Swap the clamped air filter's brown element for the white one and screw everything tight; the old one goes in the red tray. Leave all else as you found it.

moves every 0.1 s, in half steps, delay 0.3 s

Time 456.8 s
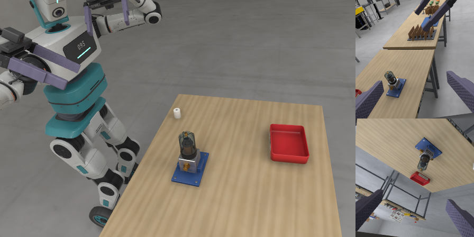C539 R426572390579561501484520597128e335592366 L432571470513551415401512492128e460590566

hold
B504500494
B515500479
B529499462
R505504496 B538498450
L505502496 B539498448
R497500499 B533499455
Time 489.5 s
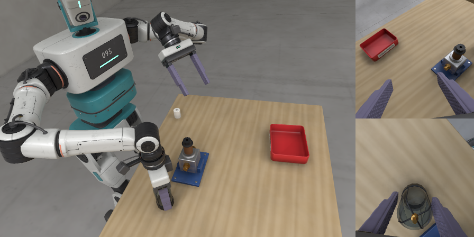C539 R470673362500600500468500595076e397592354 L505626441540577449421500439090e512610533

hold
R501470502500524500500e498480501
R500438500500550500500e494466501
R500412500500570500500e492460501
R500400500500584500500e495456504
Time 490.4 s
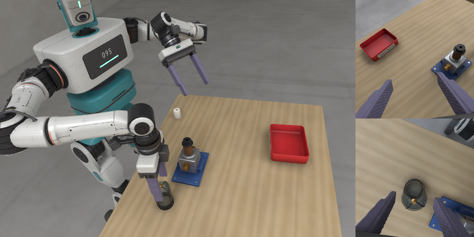C539 R471652362501600500527500596076e395581355 L505626441540577449421500439090e512610533

R546460569500604500500
R555484585501598502500
R557496591501592502500e568474546
R556502587500590500476
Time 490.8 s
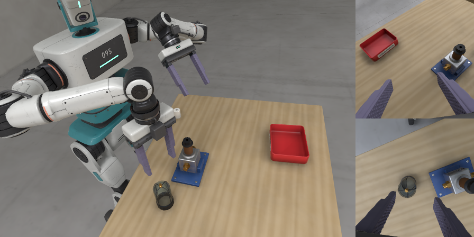C539 R476634370501600500587499549076e403573360 L505626441540577449421500439090e512610532

R548512575499586498500
R538528557500580500500
R523546533502570499500
R507556512502558499500
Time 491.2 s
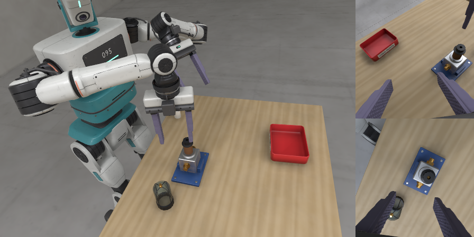C539 R488633389500600500598500481076e417568371 L505626441540577449421500438090e512610533

R500546500500536500500
R499528498500514500462
R501512502
hold
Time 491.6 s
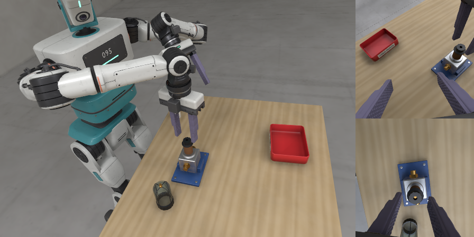C539 R492644395499600500577500437052e421571373 L505626441540577449421500439090e512610533

R498502501
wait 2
R498502501500452500500
R498502501500404500500
R498502501500390500500
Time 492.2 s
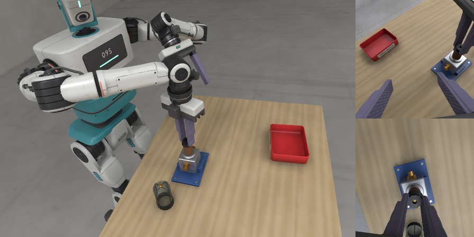C539 R492646395500600500575500434025e421572373 L505626441540577449421500439090e512610533

R498502501500388500500
R498502501500386500500
R498502501500386500500
R498502501500388500500e499504498
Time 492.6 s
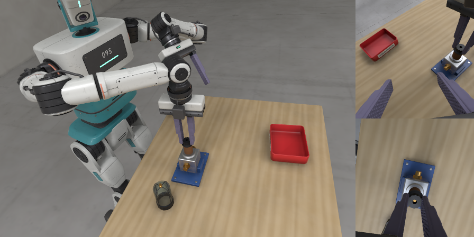C539 R492646395500600500600500495025e421575371 L505626441540577449421500439090e512610533

R498502501500388500500
R498502501500386500500
R498502501500386500500
R498502501500388500500
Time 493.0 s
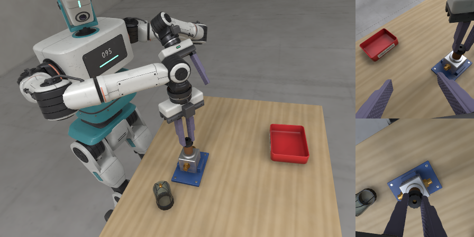C539 R492646395500600500569500572025e421577371 L505626441540577449421500439090e512610533

R498502501500388500500
R498502501500386500500
R498502501501386502500
R499502503501388502500
